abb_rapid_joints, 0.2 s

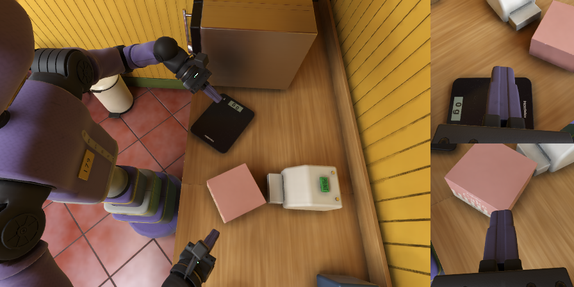R joints 17 47 -5 110 -93 66 -51, 386 -157 192, 46 71 -53, 88 -43 19, 0. L joints 4 49 12 132 63 -65 167, 373 198 247, 76 -43 -49, -57 -79 -21, 0. Torso joints 466. Camera 380 -143 748, -1 38 -93, 100 6 2
T_ROB_R: MoveAbsJ [16.8,46.6,-5.0,110.0,-93.5,66.4,-50.5], vmax, fine, tool0;
T_ROB_R: g_MoveTo 0.0;
T_ROB_L: MoveAbsJ [4.3,48.5,12.3,132.4,63.0,-65.1,166.7], vmax, fine, tool0;
T_ROB_L: g_MoveTo 0.0;
Set_torso [465.5];

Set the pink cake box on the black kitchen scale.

T_ROB_R: MoveAbsJ [27.1,43.1,-14.8,101.8,-101.2,69.0,-47.8], vmax, fine, tool0;
T_ROB_R: g_MoveTo 0.7;
T_ROB_L: MoveAbsJ [8.8,34.9,3.4,130.3,50.8,-70.7,167.4], vmax, fine, tool0;
T_ROB_L: g_MoveTo 0.5;
